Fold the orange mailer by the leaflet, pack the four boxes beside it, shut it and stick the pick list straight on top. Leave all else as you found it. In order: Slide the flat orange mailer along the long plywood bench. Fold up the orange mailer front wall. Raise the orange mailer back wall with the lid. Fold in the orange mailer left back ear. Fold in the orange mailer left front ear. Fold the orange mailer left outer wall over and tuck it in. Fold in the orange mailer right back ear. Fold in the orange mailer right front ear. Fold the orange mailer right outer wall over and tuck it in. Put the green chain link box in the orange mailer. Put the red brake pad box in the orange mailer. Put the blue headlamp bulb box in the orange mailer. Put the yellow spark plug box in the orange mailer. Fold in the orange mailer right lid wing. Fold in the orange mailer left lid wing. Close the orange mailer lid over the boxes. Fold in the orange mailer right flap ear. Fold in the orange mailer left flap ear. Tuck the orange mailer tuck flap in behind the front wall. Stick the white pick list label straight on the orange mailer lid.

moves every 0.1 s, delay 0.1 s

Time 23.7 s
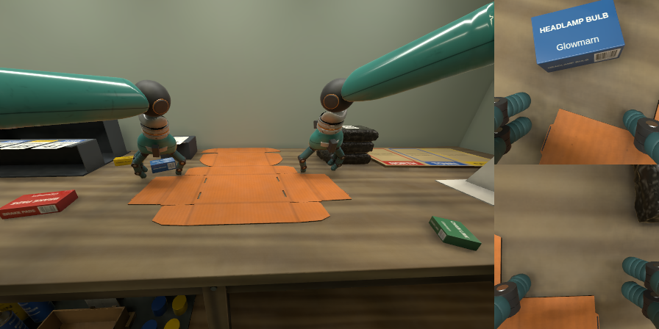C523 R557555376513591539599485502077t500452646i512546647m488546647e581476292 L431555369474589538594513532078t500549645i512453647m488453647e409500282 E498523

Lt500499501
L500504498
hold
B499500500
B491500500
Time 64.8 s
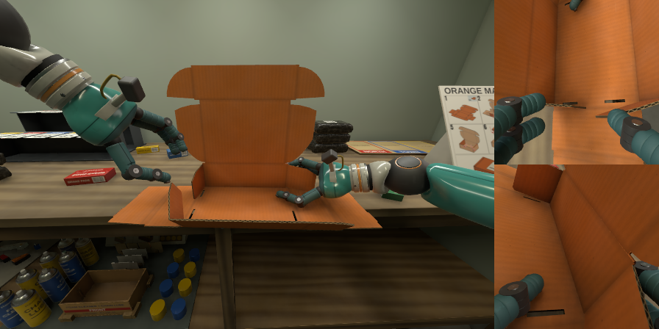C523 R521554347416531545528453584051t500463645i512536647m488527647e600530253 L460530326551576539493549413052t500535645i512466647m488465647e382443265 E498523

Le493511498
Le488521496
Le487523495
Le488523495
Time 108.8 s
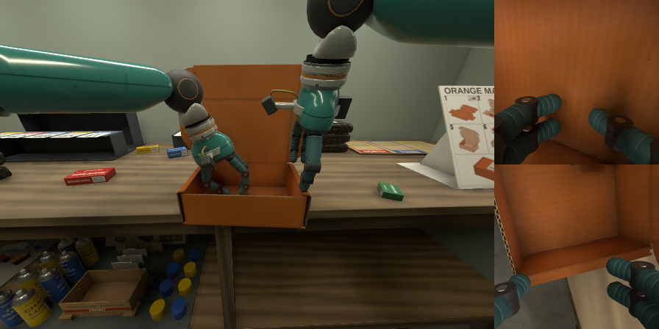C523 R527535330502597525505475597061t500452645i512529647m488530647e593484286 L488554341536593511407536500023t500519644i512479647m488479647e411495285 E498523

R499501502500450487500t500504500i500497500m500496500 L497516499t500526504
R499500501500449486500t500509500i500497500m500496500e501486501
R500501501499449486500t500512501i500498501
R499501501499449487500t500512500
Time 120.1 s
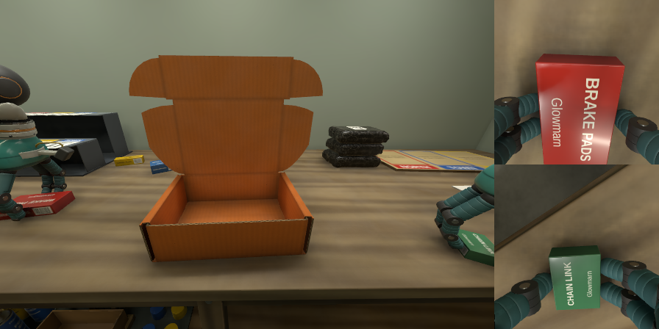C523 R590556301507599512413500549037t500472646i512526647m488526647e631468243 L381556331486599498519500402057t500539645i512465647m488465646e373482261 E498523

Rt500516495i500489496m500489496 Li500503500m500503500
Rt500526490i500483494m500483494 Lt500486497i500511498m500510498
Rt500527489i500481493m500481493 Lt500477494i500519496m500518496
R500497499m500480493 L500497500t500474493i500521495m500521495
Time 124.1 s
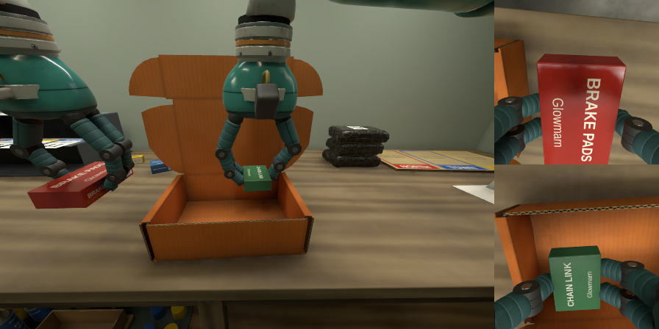C523 R501533314499599514400500496034t500474645i512525647m488525646e574478294 L440529307500599513400500496052t500536645i512467646m488467646e374471263 E498523

R500535507
R500535503
R500534500
R500526499e498511498
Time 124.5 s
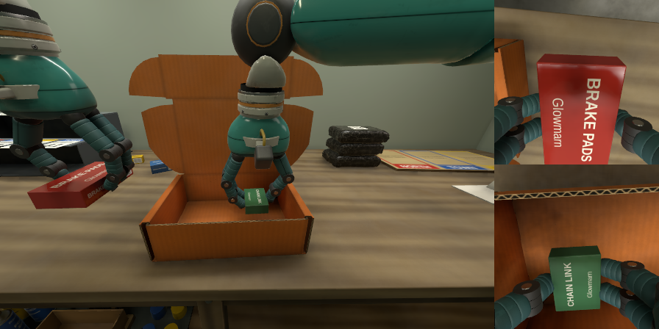C523 R501548317499599514400500495034t500474645i512525647m488525646e574487293 L440529307500599513400500496052t500536645i512467646m488467646e374471263 E498523

R500518500
R500508500
R500503499
hold
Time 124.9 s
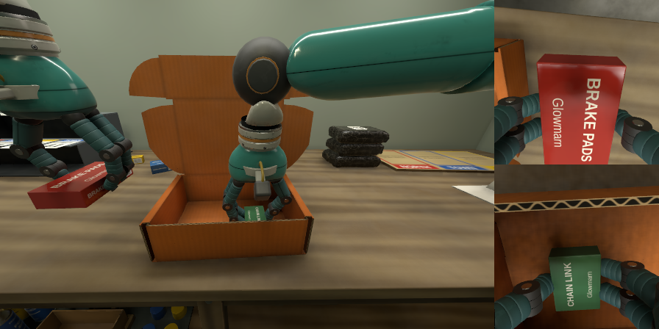C523 R501555317499599514400500495034t500474645i512525647m488525646e573489292 L440529307500599513400500496052t500536645i512467646m488467646e374471263 E498523

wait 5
R499500500t500513496i500489497m500490497
Rt500501500i500499500m500499500
Rt500499500i500501500m500501500
Rt500498500i500503500m500502500
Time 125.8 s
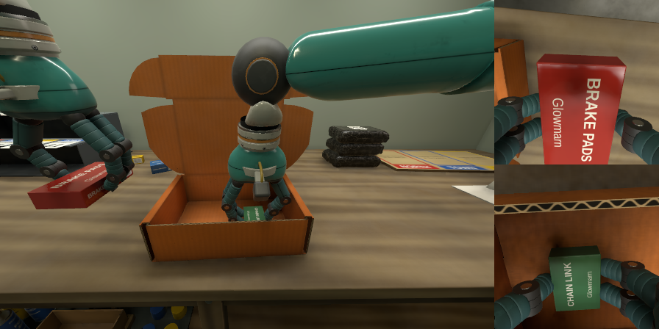C523 R501555317499599514400500495036t500472645i512526647m488526647e573489292 L440529307500599513400500496052t500536645i512467646m488467646e374471263 E498523

Rt500497500i500504500m500503500
Rt500495500i500506500m500506500
Rt500495500m500505500
Rt500496500i500503500
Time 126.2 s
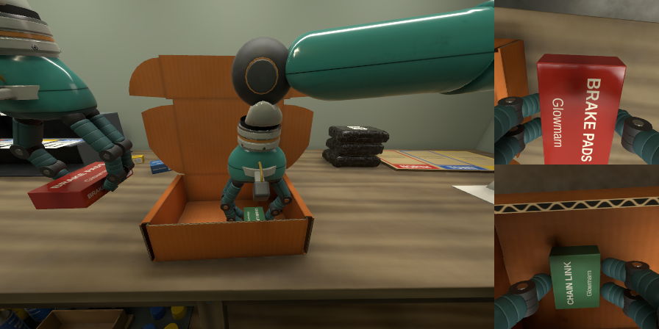C523 R501555317499599514400500495045t500468645i512531647m488530647e573489292 L440529307500599513400500496052t500536645i512467646m488467646e374471263 E498523

Rt500497500m500501500
hold
hold
hold
R499491500
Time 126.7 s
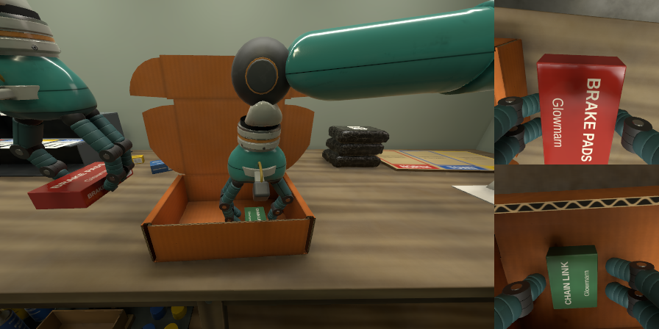C523 R501555317499599514400500495050t500465645i512533647m488532647e573489292 L440529307500599513400500496052t500536645i512467646m488467646e374471263 E498523

R498476499t500500501
R499462496t500501501 L500499499501500500500
R501454492t500502500
R508452489500502499500
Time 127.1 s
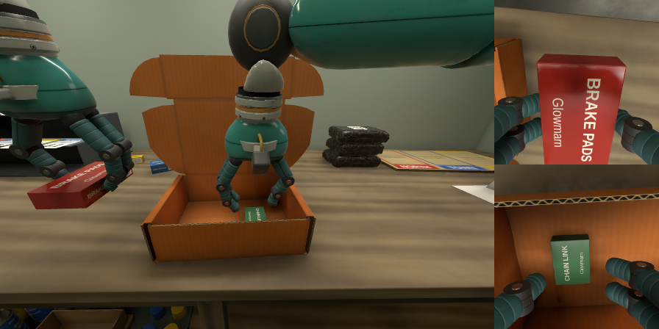C523 R500540315499599514400500495049t500466646i512533647m488532647e574481294 L440529307500599514400500496052t500536645i512467646m488467646e374471263 E498523

R518456487500505499500
R531468487500509499500 L511500502
R545484487501513499500e539486487 L530499504
R552496489501516499500e545491482 L544499505
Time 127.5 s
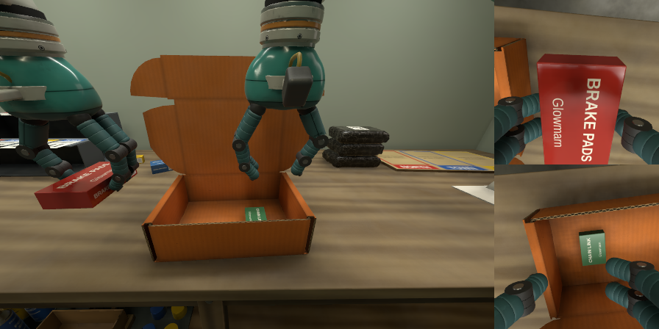C523 R513526309502599516400501508048t500467645i512533647m488532647e586473291 L446529307500599514400500496052t500536645i512467646m488467646e378472268 E498523

R554499489501517499500 L548499505
R554499489501517499500 L547500504
R553498489501516499500 L546499505
R553498489501516499500 L547499505
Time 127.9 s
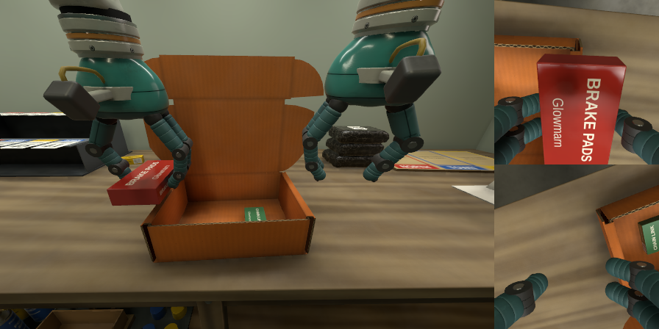C523 R537525304507598517406501533048t500467645i512533647m488532647e605470279 L466529309499599514400500496052t500536645i512467646m488467646e395476281 E498523

R553499489501517498500 L547499505
R541499491501513499500 L536500503
R519499496500506499500 L517499501
hold
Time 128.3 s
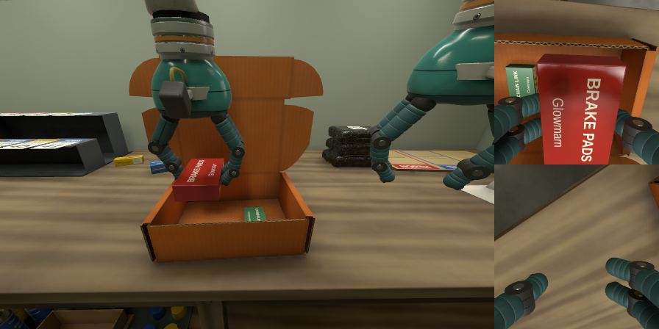C523 R553525300511598517413501549048t500467645i512533647m488532647e616467268 L481529310499599514400499496052t500536645i512467646m488467646e407477287 E498523

hold
R500500500
hold
R504500499500501500500 L500501501
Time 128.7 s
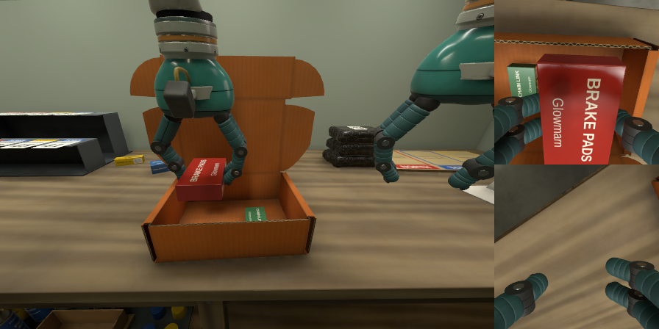C523 R554525300512598516413502550048t500467645i512533647m488532647e617467267 L481529310499599514400500496052t500536645i512467646m488467646e408477287 E498523

R522500496501507500500 L500510507e501502500
R543499491501513500500 L501520513e503507501
R554498489502516499500 L501525512
R555499488502517499500 L501527507
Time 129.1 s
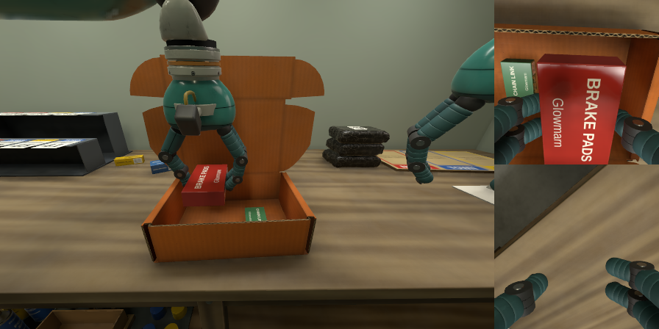C523 R569524297515598516423502563048t500467645i512533647m488532647e626462253 L481536315499599514400500496052t500536645i512467646m488467646e409480287 E498523

R553498488501517499500 L500528504
R553498489501516499500 L500528502
R554499490501516499500 L500526500
R554499489501516499500 L500523500
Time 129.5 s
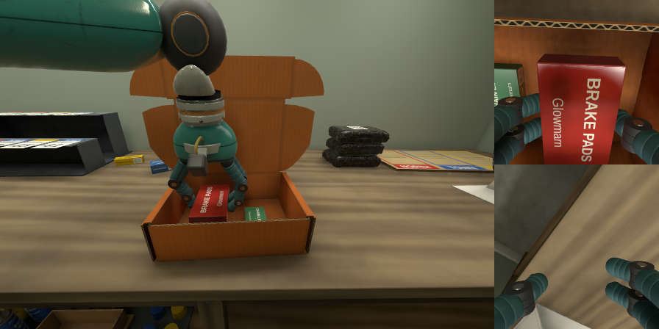C523 R593524292520597513441501581048t500467645i512533647m488532647e632451231 L481548316499599514400500496052t500536645i512467646m488467646e410486287 E498523

R554498489502517499500 L500518500
R550498490502516499500 L500513499
R531499494501509499500 L500506500
R510500497500503500500 L500502500
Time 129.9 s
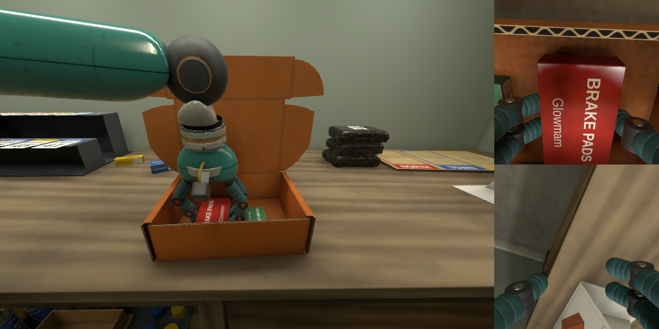C523 R613523287523597511459499591048t500467645i512533647m488532647e631443218 L481555316499599514400500496052t500536645i512467646m488467646e410490286 E498523

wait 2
Lt500480495i500516496m500516496
Lt500493499i500506499m500506499
L500500500t500501500i500499500m500499500
Lt500502500i500498500m500498500
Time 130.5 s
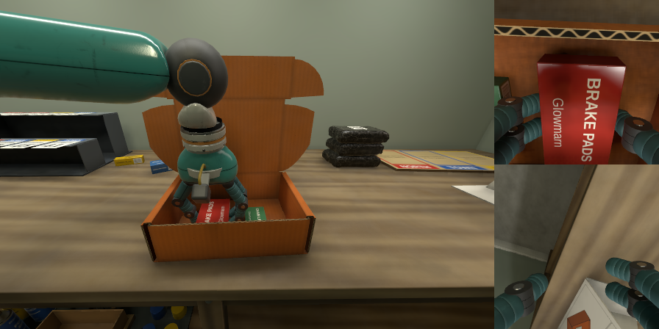C523 R613523287523597511459499591048t500467645i512533647m488532647e631442218 L481555316499599514400500496053t500537645i512467646m488467646e410490286 E498523

Lt500503500i500497500m500497500
Lt500503500i500496500m500496500
Lt500510500i500488500m500488500
Lt500508500
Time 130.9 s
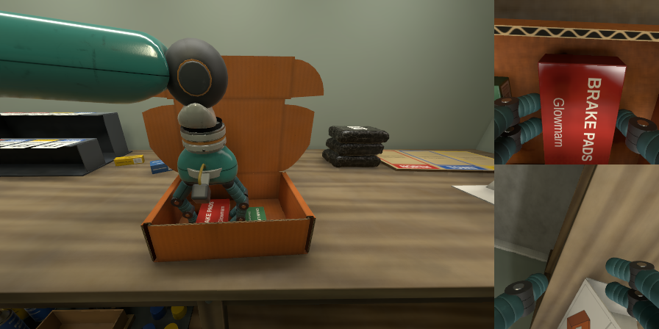C523 R613523287523597511459499591048t500467645i512533647m488532647e631442218 L481555316500599514400500496065t500543645i512461647m488461647e410490286 E498523

Lt500505500
Li500497500
hold
hold
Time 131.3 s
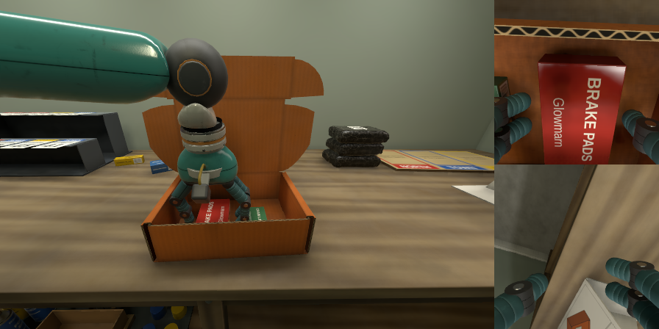C523 R613523287523597511459499591048t500467645i512533647m488532647e631442218 L481555316499599514400500496077t500548645i512453647m488453646e410490286 E498523

L500497500
L500484500
L500469499
L500457494
L499453490e495472502
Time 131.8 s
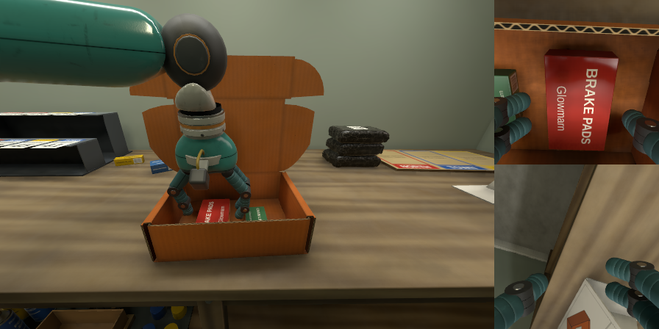C523 R613523287523597511459499591048t500467645i512533647m488532647e631442218 L481545315500599514400500496077t500548645i512453647m488453646e409484287 E498523

L491455491500501500500
L479462493500503500500
L463480498500505500500
L451495503500506500500
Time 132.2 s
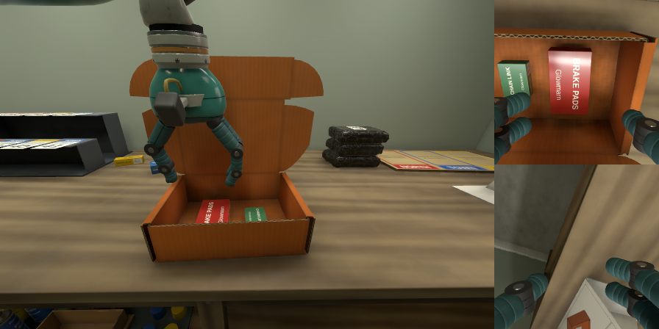C523 R613523287523597511459499591048t500467645i512533647m488532647e630443218 L475528312500599515400500499077t500548645i512453647m488453646e400475284 E498523

L446504505500507500500
L446504506501508500500
L447504506501508500500
L447504505500507500500
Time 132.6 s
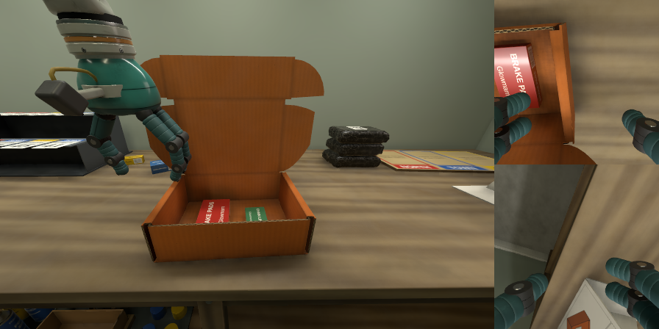C523 R613523287523597511459499591048t500467645i512533647m488532647e631443218 L452529314502599516401501510077t500548645i512453647m488453646e381473270 E498523

L446504505500507500500
L446504506501507501500
L446504506501508501500
L447504505501508500500e481488469
